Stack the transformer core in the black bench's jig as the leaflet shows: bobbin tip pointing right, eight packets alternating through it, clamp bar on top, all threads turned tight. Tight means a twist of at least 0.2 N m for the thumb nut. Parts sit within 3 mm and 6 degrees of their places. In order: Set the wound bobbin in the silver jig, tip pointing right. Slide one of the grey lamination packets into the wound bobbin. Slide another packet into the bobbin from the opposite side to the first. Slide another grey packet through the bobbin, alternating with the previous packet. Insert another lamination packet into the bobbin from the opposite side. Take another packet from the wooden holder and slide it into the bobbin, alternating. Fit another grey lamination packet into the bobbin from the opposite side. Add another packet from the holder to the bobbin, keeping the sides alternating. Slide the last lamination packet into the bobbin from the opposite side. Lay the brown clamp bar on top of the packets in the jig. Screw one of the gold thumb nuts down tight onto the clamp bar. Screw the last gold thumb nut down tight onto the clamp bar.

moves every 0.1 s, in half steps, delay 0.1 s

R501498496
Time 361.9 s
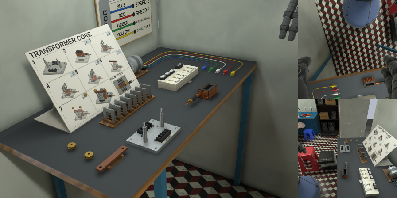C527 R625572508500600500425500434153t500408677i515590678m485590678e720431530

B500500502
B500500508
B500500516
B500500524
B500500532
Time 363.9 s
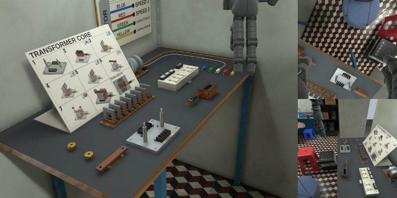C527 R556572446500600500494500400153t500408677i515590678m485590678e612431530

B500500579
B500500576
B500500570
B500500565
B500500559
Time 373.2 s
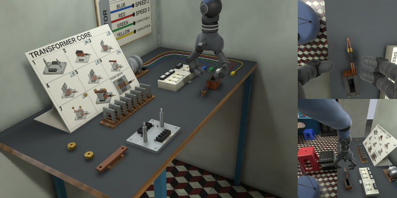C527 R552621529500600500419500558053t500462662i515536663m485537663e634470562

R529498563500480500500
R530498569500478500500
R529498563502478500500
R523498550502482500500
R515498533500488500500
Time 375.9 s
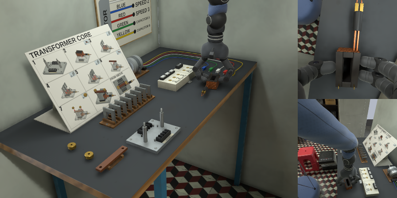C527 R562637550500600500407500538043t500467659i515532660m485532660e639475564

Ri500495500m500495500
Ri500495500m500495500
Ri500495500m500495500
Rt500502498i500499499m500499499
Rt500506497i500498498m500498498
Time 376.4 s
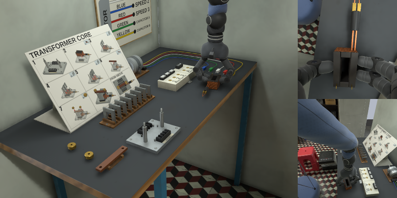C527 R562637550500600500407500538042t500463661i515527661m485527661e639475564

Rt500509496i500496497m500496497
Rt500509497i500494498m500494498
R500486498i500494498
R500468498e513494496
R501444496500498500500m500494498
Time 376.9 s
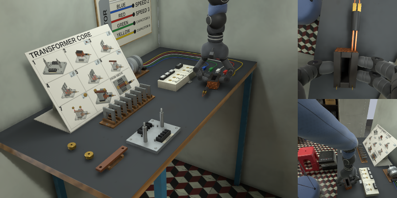C527 R562637550500600500407500538040t500465659i515527660m485527660e639474563

R499422494500496500500
R489412480500484500500
R473416460500466500500
R459436437500444498500
R449466422498430498500
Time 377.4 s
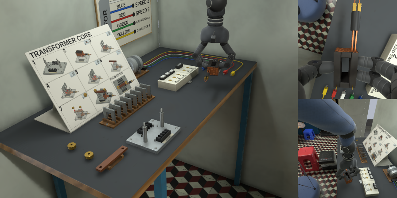C527 R559618546499600501403499525039t500465659i515527660m485527660e645465557

R442488413498422498500
R441496409498418500500
R442498409500418500500
R443498407500418500500
R442498409498420500500
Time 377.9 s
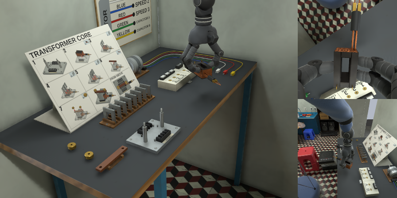C527 R543614522501600501413501450039t500465659i515527660m485527660e621465559

R442498409498420500500
R442498409498418502500
R442498409498418502500
R444496409498418500500
R444498411500420500500
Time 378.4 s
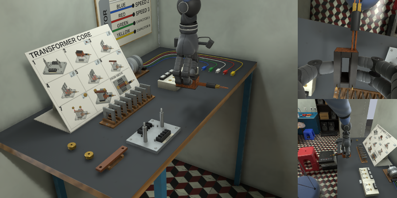C527 R527614498500600500471500404039t500465659i515527660m485527660e594476561

R448498416500426502500
R454498427498434502500
R463496436498442500500
R468496443500450500500
R471496449500456502500e444550496
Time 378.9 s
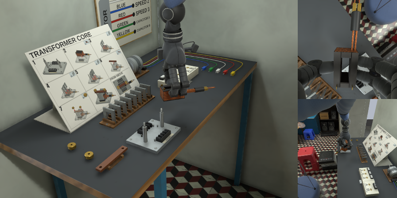C527 R514614479501600500533500406039t500465659i515527660m485527660e571488559

R474498456498462502500e454546495
R476498458498464502500e458524486
R476496458500462500500e455500475
R474494456500460500500e455470461
R474496456500460502500e459456452
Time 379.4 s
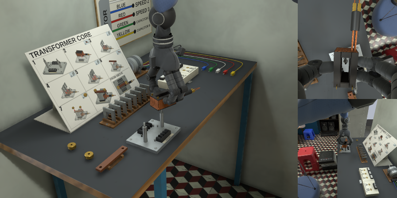C527 R506614468501600500565500424039t500465659i515527660m485527660e557490552

R474496456500462502500
R479496463498466502500
R482494471498474502500
R492496485498486502500
hold
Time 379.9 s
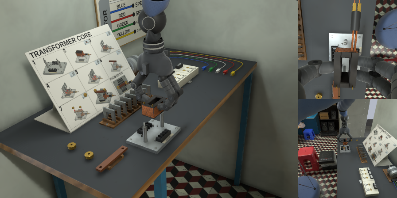C527 R499614458500600501584500446039t500465659i515527660m485527660e549481542

hold
hold
hold
hold
R506494501
hold
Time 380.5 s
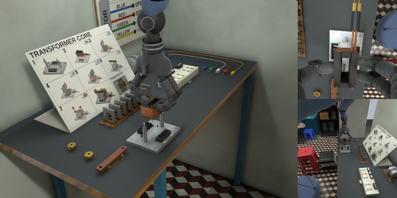C527 R499614458500600500585500447039t500465659i515527660m485527660e550482543

hold
Rt500507498i500493497m500494497
hold
R502500498500502498500
R498514500
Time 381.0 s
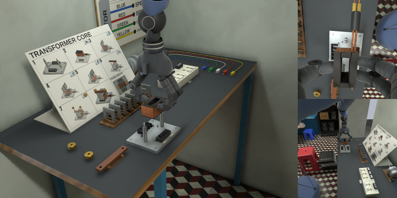C527 R500614458500600500585500447039t500465659i515526660m485526659e550482543

R496528501499502496500
R498538502
R502542500
R502542498
R504540499
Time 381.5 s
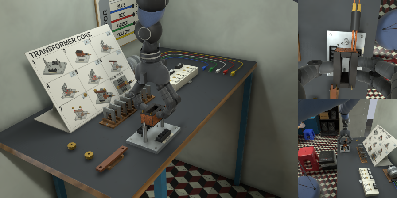C527 R499624459503600499584497446039t500465659i515526660m485526659e544487541

R504534501
R504524499
hold
R502498498
hold
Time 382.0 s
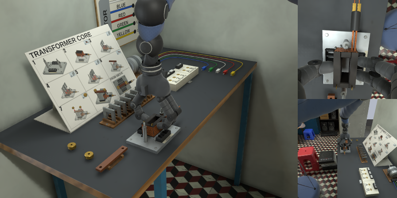C527 R499631459503600499584497446039t500465659i515526660m485526659e542489541

hold
R502500498502502502500
R502504498
R502504498502500502500
R500502498
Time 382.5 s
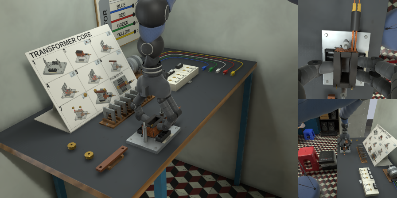C527 R499632458502600500584499445039t500465659i515526660m485526659e541489540

R502504498
R502504498
R504506499
R504504499
hold
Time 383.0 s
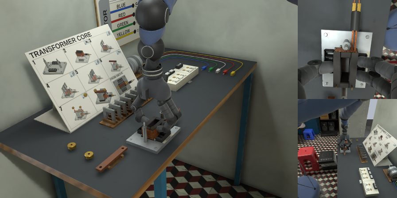C527 R499634458501600500584499445039t500465659i515526659m485526659e540490540

R502498498
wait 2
Rt500506498i500495498m500496498
Rt500502500i500498500m500499500
Rt500499501i500501500m500501500
Rt500498504i500502500m500502500
Rt500498505i500503500m500503500
Rt500498506i500503500
Rt500498503
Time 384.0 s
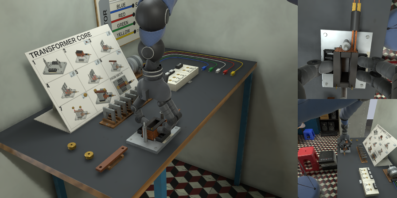C527 R499634458501600500584499445044t500462663i515528660m485529659e540490540

Rt500495504
Rt500497501
R502500500t500494502
Rt500496500
Rt500499497
Rt500497497
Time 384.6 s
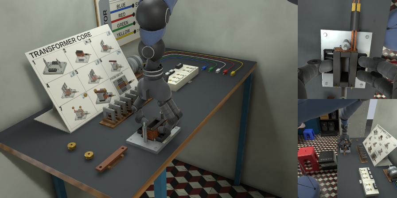C527 R499634458501600500584500445047t500461665i515530660m485530660e540490540

Rt500496498
Rt500501499i500505501m500505501
Rt500504498m500505502
Rt500505498
Ri500502501m500502501
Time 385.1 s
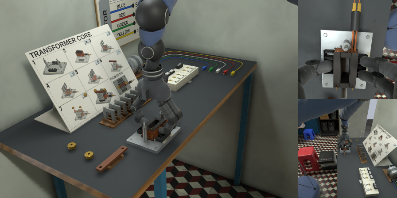C527 R499634459501600500584499445051t500461661i515534661m485534661e540490540

hold
R502494498
R502490498
R502476498
R502462498
R502444498
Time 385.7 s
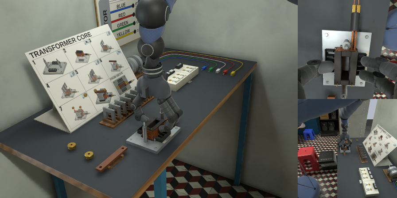C527 R499630458501600500584499445050t500463661i515535661m485535661e542489541

R502438498502500500500
R502446498
R502462498
R502480500
R502492500
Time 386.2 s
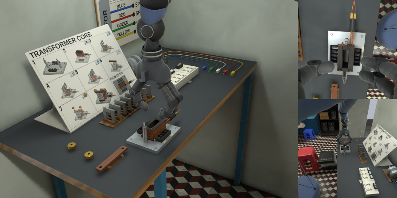C527 R499619458501600501584500445050t500463661i515535661m485535661e547483541

hold
hold
R500494514500488500500t500505498i500496499m500496499
R497490536500474500500t500512498i500488499m500489499
R495492562500460500500m500489499
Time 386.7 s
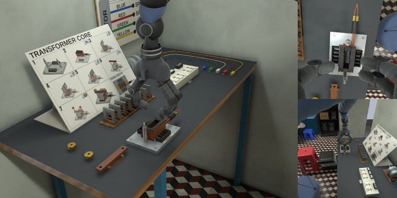C527 R499619461501600501587500450046t500465660i515534661m485533661e548483542

R492496580500446500500t500510499i500488499m500488499e553500538
R490498594500438500500t500510500i500487500m500487500e557472522
R490496600502434502500t500508500i500489500m500489500e560468519
R491496602502430502500t500507500i500495500m500495500e560476521
R491496604500430500500t500496499i500499499m500499499e552478516
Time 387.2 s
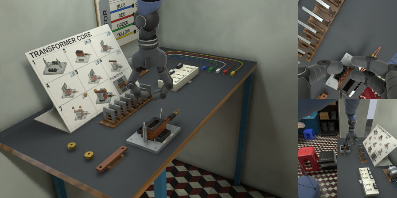C527 R496618486501600500600499507010t500482659i515515661m485515660e565480552

R488496607500428500500t500499498i500496498m500496498
R488496607502428502500t500503500i500498500m500498500
R491496606502430502500t500505501
R489496605502430500500t500500501
R490500596500434500500t500502499i500498499m500498499
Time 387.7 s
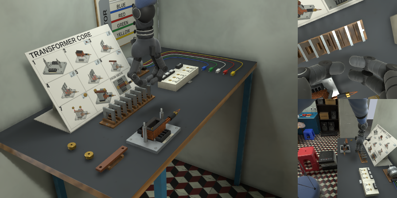C527 R493618512501600500579500561007t500484659i515513660m485513660e575473552

R492506582500444502500t500502500i500501500m500501500
R497516550502466502500i500501500m500501500
R501524524502484500500
R502518502
hold
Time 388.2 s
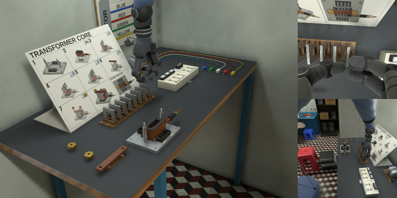C527 R491623527501600500554500584006t500486659i515513660m485513660e577471552

R502496498502500502500
hold
hold
hold
hold
hold
